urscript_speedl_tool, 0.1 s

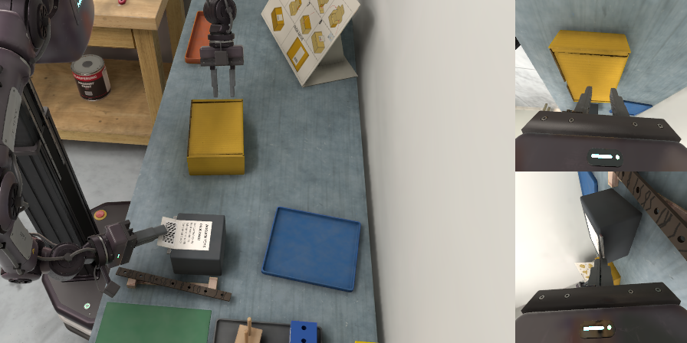R -200 933 606, 80 27 53, -33 94 2, 0. L -74 882 1016, 4 87 -50, 100 -4 2, 33. Base. Camera 1020, 1 77 64, 100 -2 0

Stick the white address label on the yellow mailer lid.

speedl(in_tool([0.000, 0.000, 0.000, 0.00, 0.00, 0.00]), a=5) # right
rq_move(254) # right
speedl(in_tool([-0.007, -0.002, -0.002, 0.00, 0.00, 0.00]), a=5) # left
rq_move(209) # left
set_base([0.000, 0.000, 0.00])
